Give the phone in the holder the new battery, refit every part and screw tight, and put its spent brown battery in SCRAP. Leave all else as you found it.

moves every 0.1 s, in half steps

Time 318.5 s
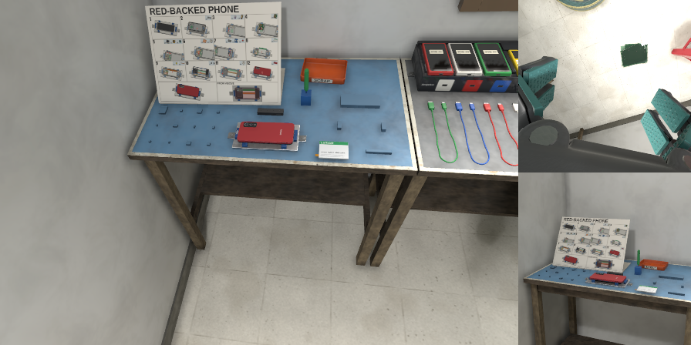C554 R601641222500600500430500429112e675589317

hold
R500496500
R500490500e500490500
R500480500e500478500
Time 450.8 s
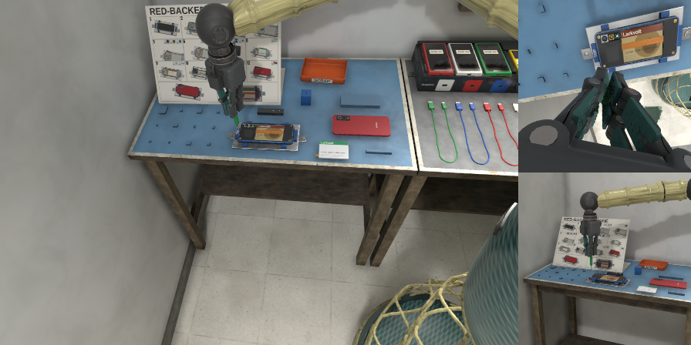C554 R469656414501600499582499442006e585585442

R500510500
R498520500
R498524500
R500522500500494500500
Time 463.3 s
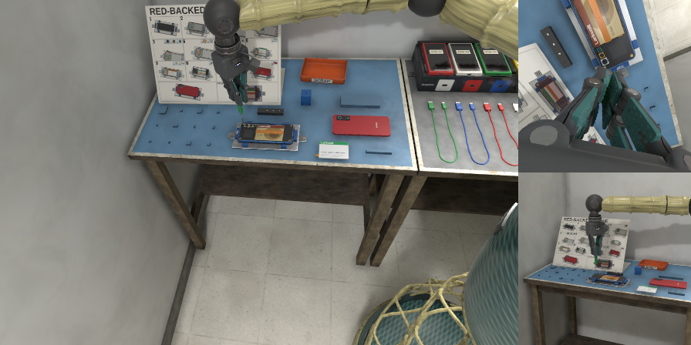C554 R470660429500600500432500427006e590604446

R500516500498394500500e498506500
R500514500498402500500e500506502
R500504500498438500500e500496500
R500494498500482500500
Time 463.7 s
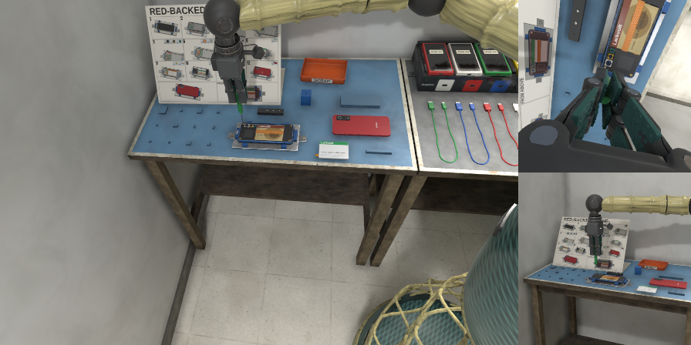C554 R470660429500600500489500401006e590604446

R500492500500538500500
R502496498500580498500
R500494500500600500500e500502500
R500498500502604500500
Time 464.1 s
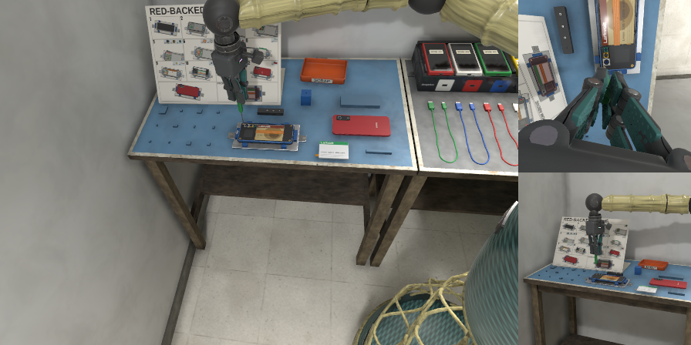C554 R470658429501600499445500417006e590603446

R500500500502604500500
R500496500500604500500e500500500
R500500498500604500500
R500502500500604500500
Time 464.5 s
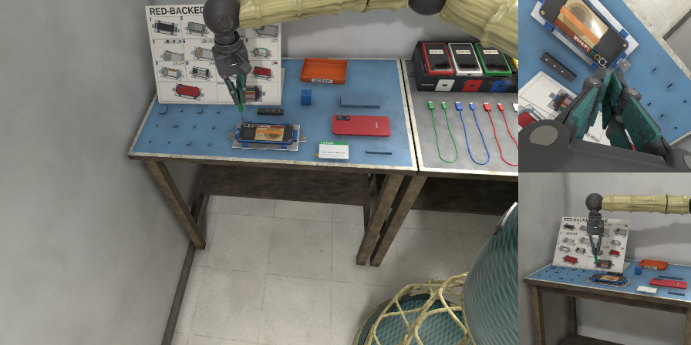C554 R471658429501600499402501479006e590603446

R500500500500604500500e500506500
R500498500500604500500
R500500500502604500500
R500500500502604500500
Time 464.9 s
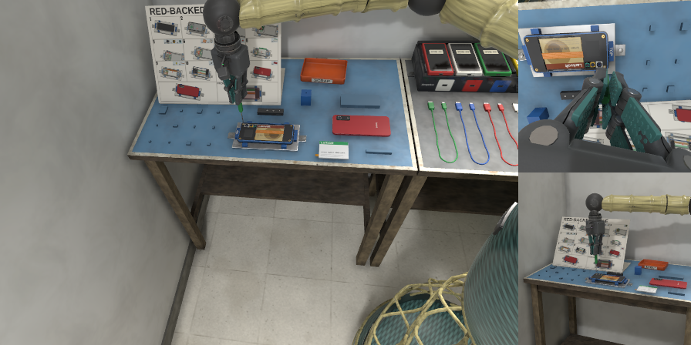C554 R471659429501600500415501553006e590603446

R500500498500604500500e500506500
R500498498500604500500
R500500500500604500500
R498498500502604500500e500500500
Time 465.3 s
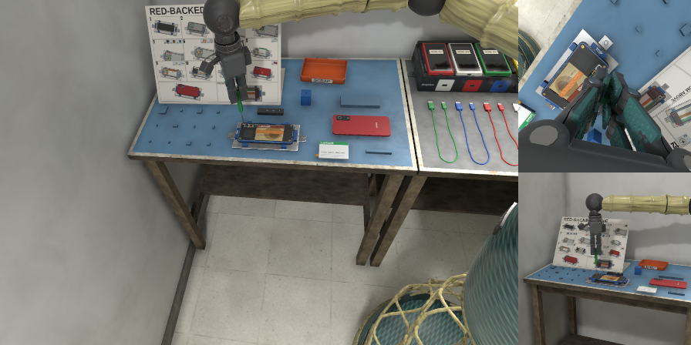C554 R471659429501600499476501597006e590603446

R500500498502604500500
R500500498500604500500
R500496500500604500500
R500500500500606500500
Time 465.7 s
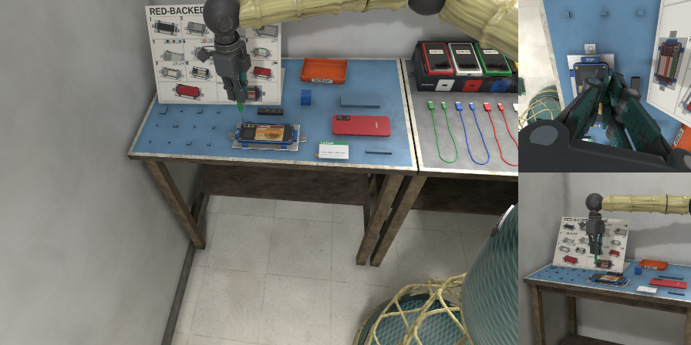C554 R470658429501600500551500586006e590603446

R500502498500604500500
R500502500500604500500
R500498500502604500500
R500494500502606500500
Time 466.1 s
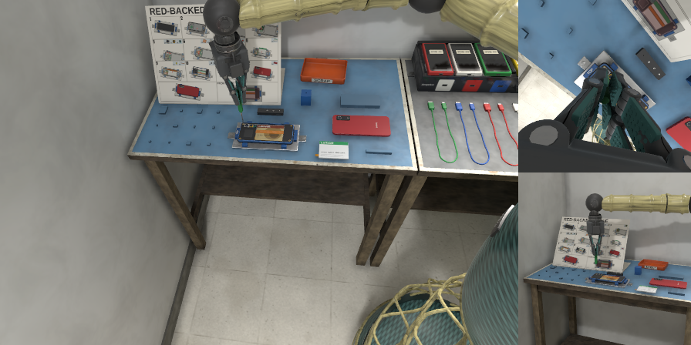C554 R471659429501600500597500526006e590602446

R500492498500604500500
R500490498500604500500
R500490500500604500500
R500492500500584500500
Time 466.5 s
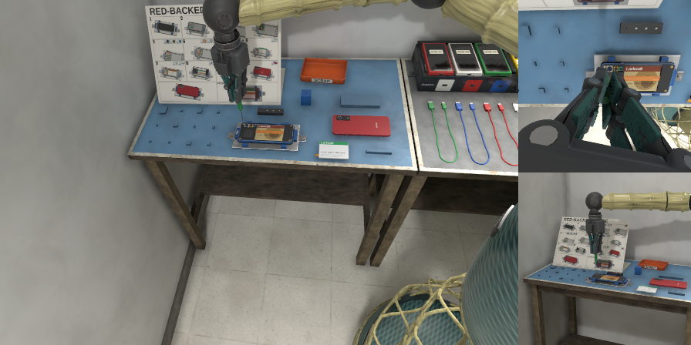C554 R471657429500600500591499459006e590599446

R500496500500546500500
hold
hold
R500510498
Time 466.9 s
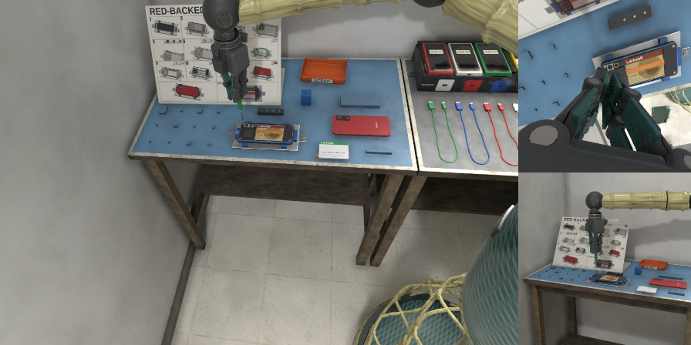C554 R471656429500600499576499434006e590598446

R498520498
R498526498
R500522498500492500500
R502514498500458500500
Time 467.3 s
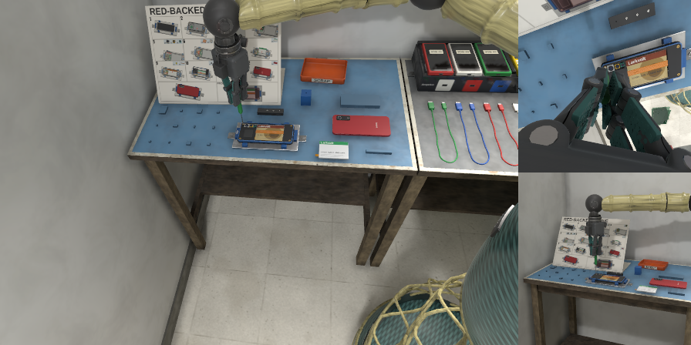C554 R470660429500600500577500436006e590600446

R502514500500418498500
R500514500498398498500e500514500
R500514500498396498500
R502514500500394498500
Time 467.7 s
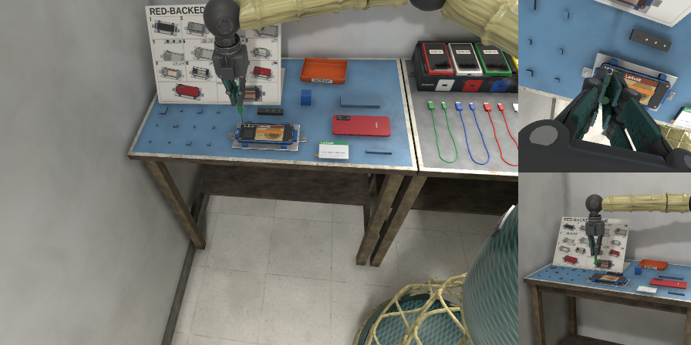C554 R470660429500600500599500488006e590601446

R502514500500394498500
R500514502500394498500e502508500
R500514502498394498500e502516500
R500514502500394500500
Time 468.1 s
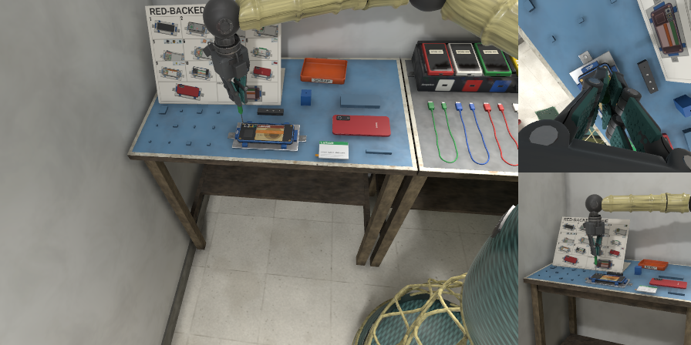C554 R470660429501600500573500568006e589601446

R500514500500394500500
R500514500500394500500
R500514502500394500500
R500514502498396500500e502514502
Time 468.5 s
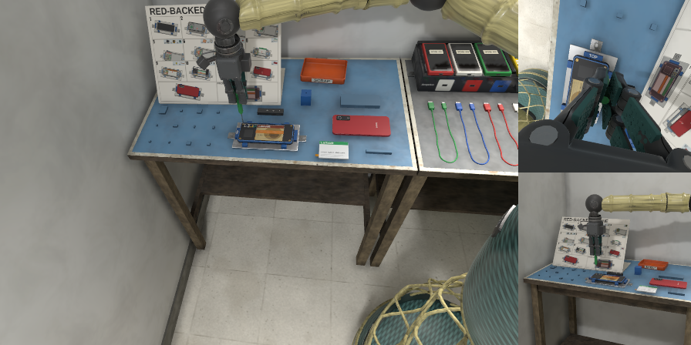C554 R470660429501600500505500600006e590600446

R500514502500394500500e502514500
R500516500500394500500e502512502
R500514502500394500500
R498516502498394500500
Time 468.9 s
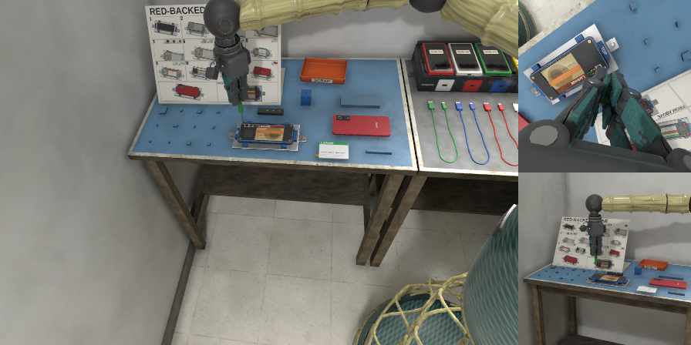C554 R471660429501600500434501575006e590601446

R500516500500394500500
R500516500500394500500e502512502
R500516502498394500500
R498516502498394500500
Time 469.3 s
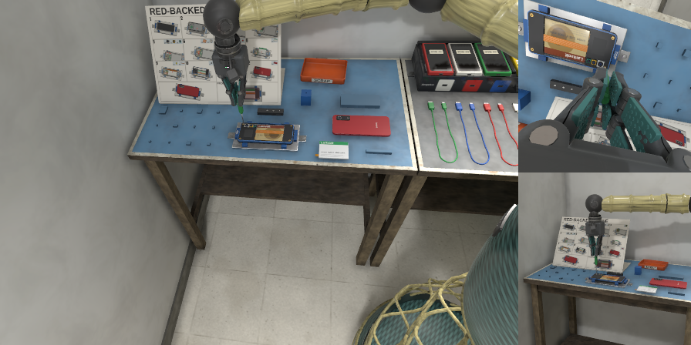C554 R471660429501600500400501507006e590602446

R498516500500394500500
R498516500500394500500e500512500
R500516500498394500500
R500516500498394500500
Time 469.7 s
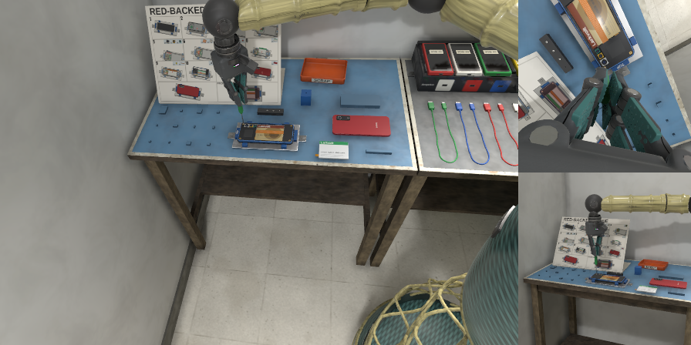C554 R470660429501600500418501443006e589602446

R500516500498394500500
R500516500498394500500e502514502
R500510500498412500500
R500498500498452500500
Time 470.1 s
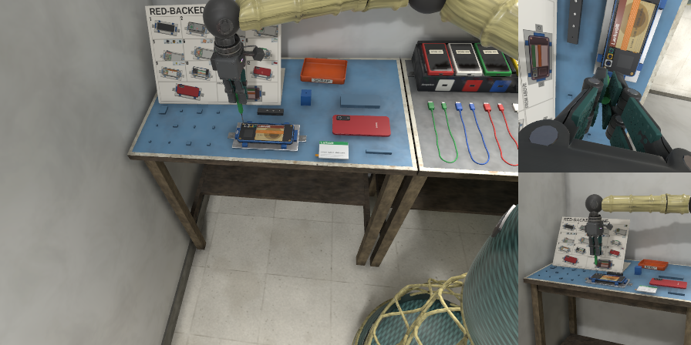C554 R470660429501600500480500402006e590602446

R500492500498506500500
R500490500500558500500
R500494500502590500500
R500498500502602500500e500498500
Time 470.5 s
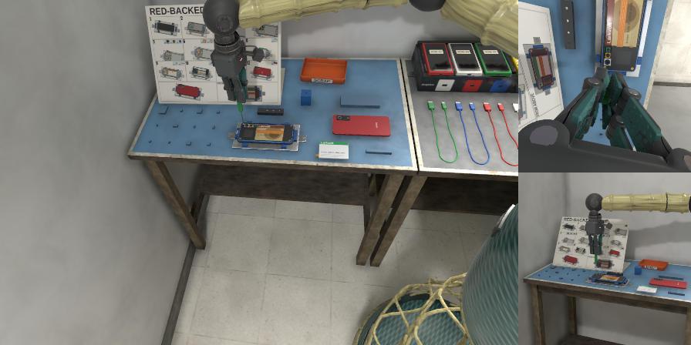C554 R471658429501600500455500411006e590601446

R500500500500604500500
R500500500500604500500
R500498498500604500500e500498500
R500500498500604500500
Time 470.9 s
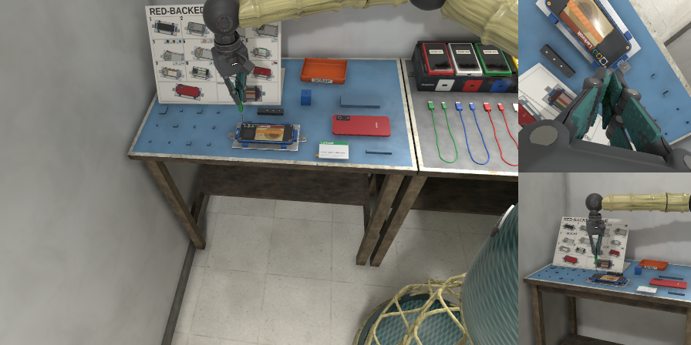C554 R471658429501600499406501467006e590600446

R500500500500604500500e498502500
R500500500502604500500
R500500498502606500500
R498498498500606500500e500502500
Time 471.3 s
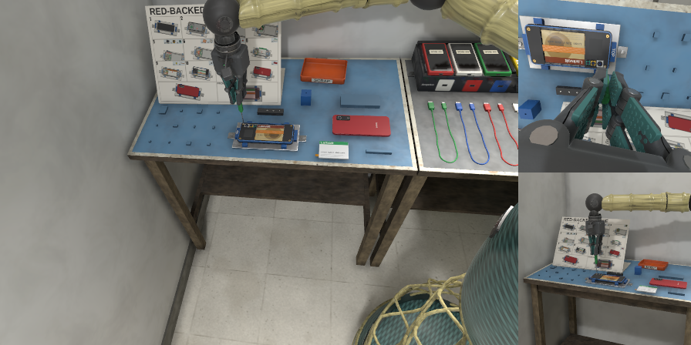C554 R471659429501600500406501533006e590600446

R500500500500604500500
R500502500500604500500
R500500500502604500500
R500498498502604500500e500498500
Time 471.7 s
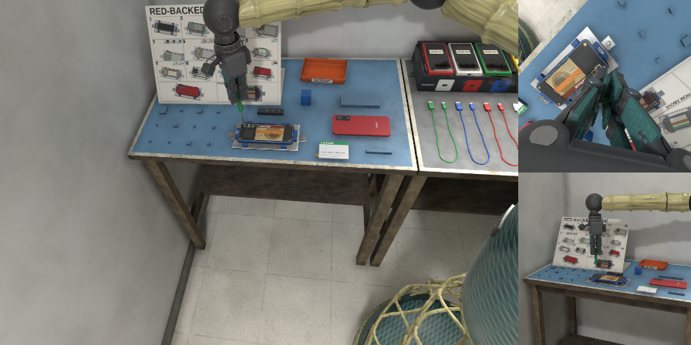C554 R470659429501600500465501594006e590599446

R500498498500604500500
R500500500500606500500
R500498500500606500500e498500500
R500500498502604500500
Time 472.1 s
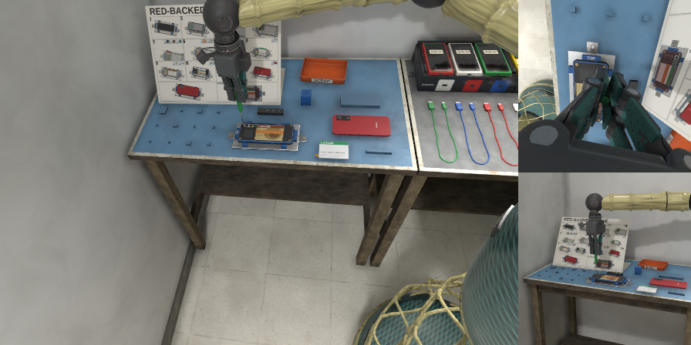C554 R470658429501600499540500591006e590599446

R500500500502604500500
R500500500500604500500e500498500
R500500500500604500500
R500498500502604500500
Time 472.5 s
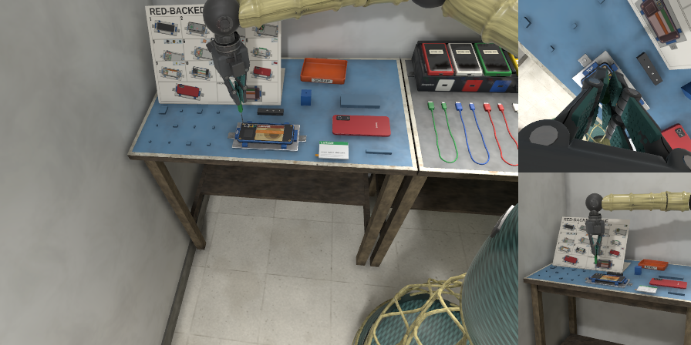C554 R470659429501600499593500537006e590599446

R500492498502604500500e500496500
R500490498500604500500
R500492500500606500500
R500492500500602500500
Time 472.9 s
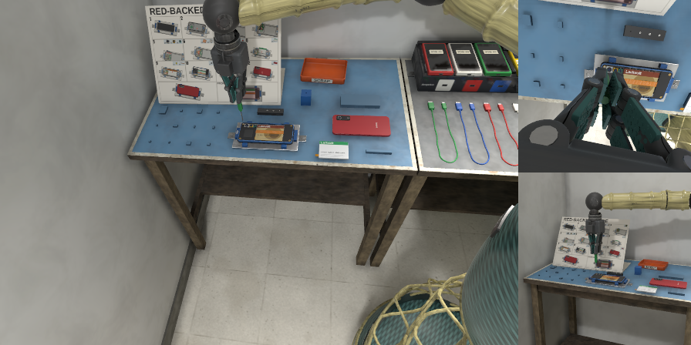C554 R470657429501600500592499461006e590597446

R500492498500570500500e500498500
hold
hold
R500500500500500500500
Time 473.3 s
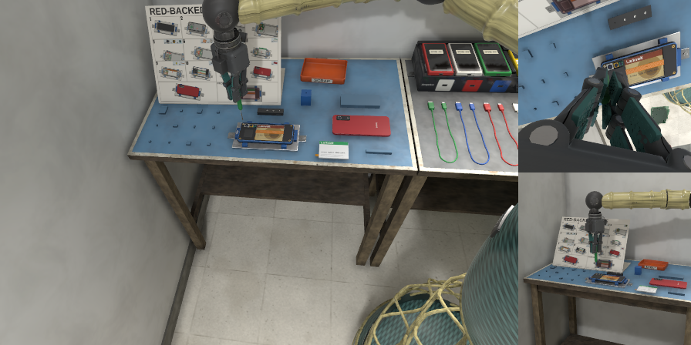C554 R471656429501600500576499435006e590597446

hold
R500500498
R500508498
R498518498
R498524500
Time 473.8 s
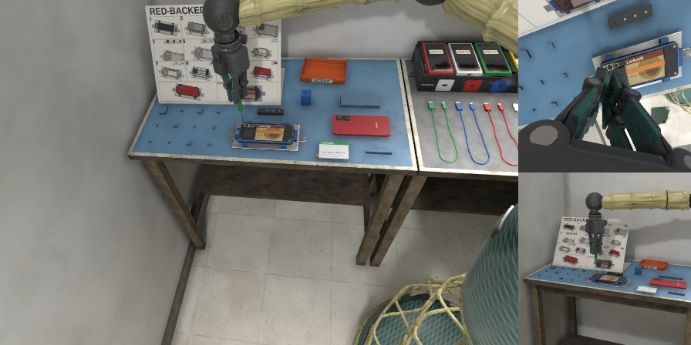C554 R470658429501600500576499435006e590598446

R500524500500498500500
R500514500500466500500
R500514500500426500500
R500514500500402498500e498512500
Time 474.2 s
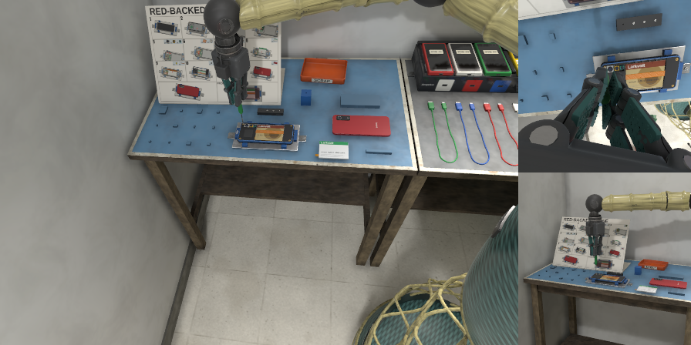C554 R470660429500600500590500457006e590598446

R500514500500394500500e502514502
R500514500498394500500e500512500
R500514502498394500500e498508500
R500514500500394500500e498510500
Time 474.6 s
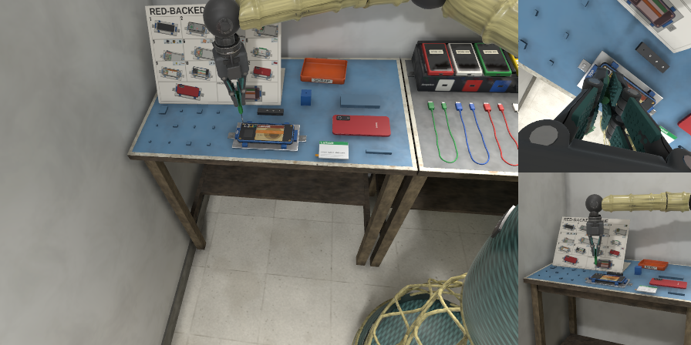C554 R470660429501600500595500532006e590599446

R500514500500396500500e504510502
R500514500500394500500
R500516502498394500500
R500516502498394500500
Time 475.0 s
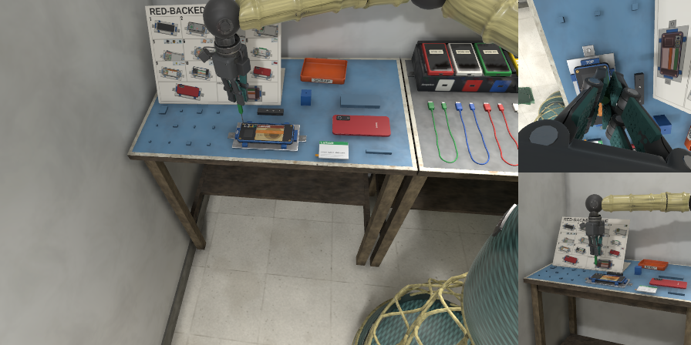C554 R470660429501600500554500584006e590600446

R500516500500394500500e502512500
R500516500500396500500e502514502
R500516500500396500500e502512500
R498516502498396500500e502508502
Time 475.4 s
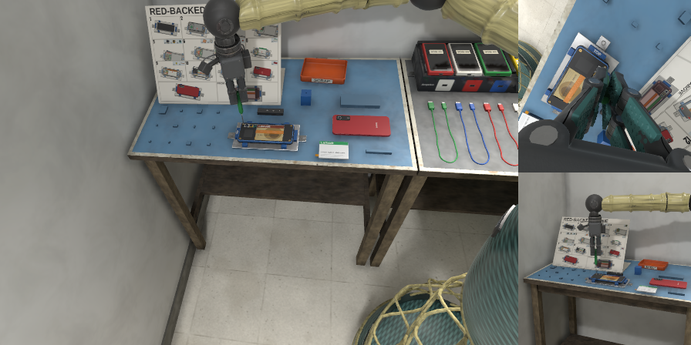C554 R471660429501600500471500596006e590600446

R498516500498394500500e500510500
R498516500498394500500e502510502
R500516500500394500500
R500516500498394502500
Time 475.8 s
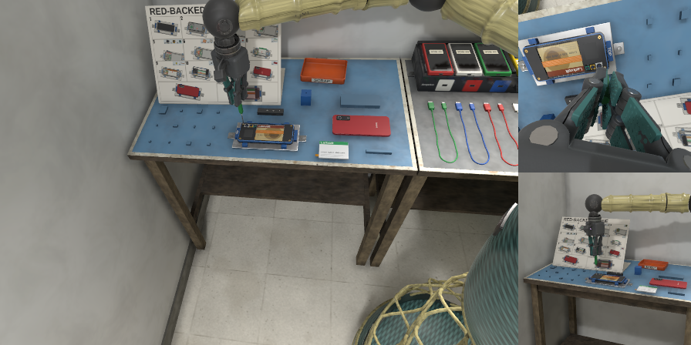C554 R470660429501600500417501556006e589600446

R500516502498396500500
R498516500498396500500e500514500
R498516500498394500500e498516500
R500516500498394500500e502514502
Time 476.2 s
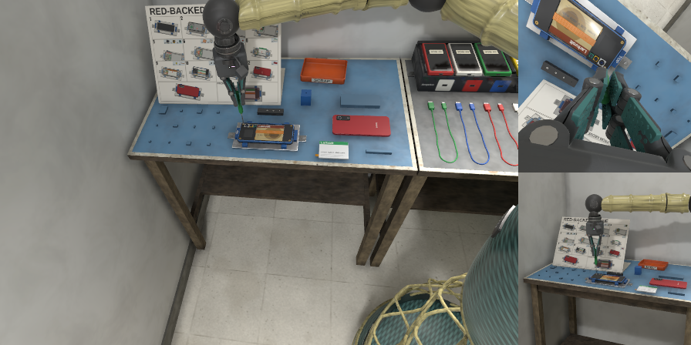C554 R470660429501600500404501473006e589601446

R500516500498394500500
R500516500498394500500
R500516500498394500500
R500516500498394500500e502512500
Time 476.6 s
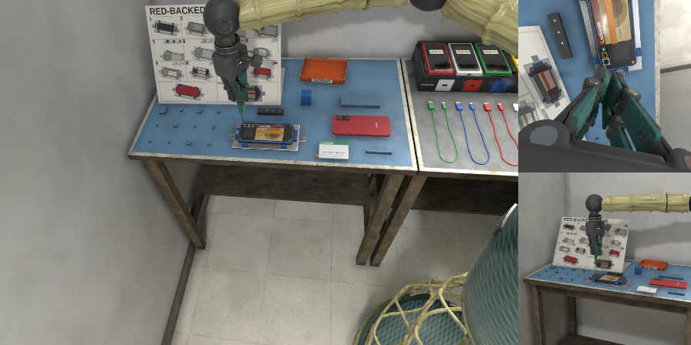C554 R470660429501600500442500419006e590601446

R500512500498408500500e498510500
R500500498500446500500e498502500
R500492498500494500500
R500490498500548500500
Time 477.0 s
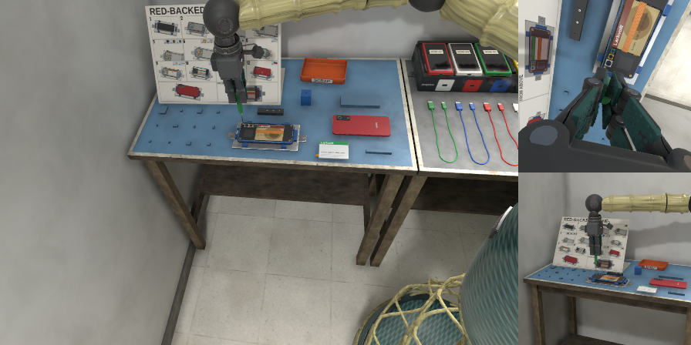C554 R470659429501600500490500401006e590601446

R500492500500586500500
R500500500500602500500e498500500
R500502500500604500500
R500500500500602500500
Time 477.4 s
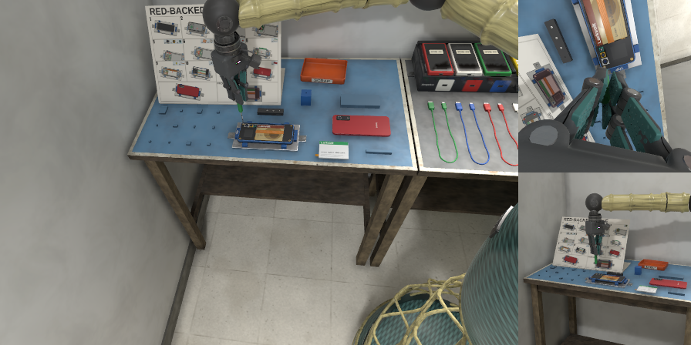C554 R470659429501600499427500432006e590600446

R500498500502604500500e500498500
R500498500502604500500
R500500498500604500500
R500500498500604500500e500502500
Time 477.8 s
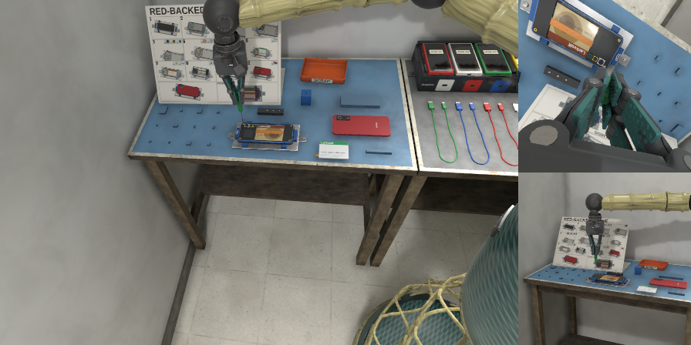C554 R470658429501600500400501502006e590599446

R500500500500604500500
R500500500500606500500
R500500500500606500500e498498500
R500500500502604500500
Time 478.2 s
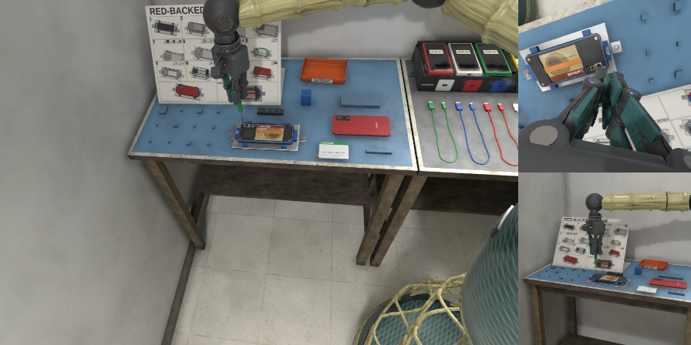C554 R470658429501600499424501565006e590599446

R500500500502604500500
R500498498500604500500e498500500
R500498498500604500500
R500500500500604500500
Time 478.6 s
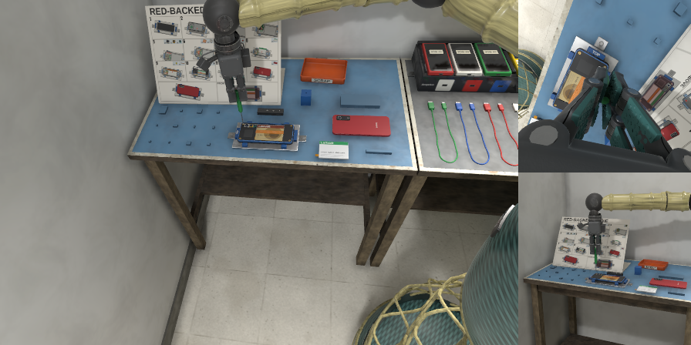C554 R470658429501600499500501600006e590599446

R500500500502604500500e500500500
R500500500502604500500
R500500498500604500500
R500498498500604500500
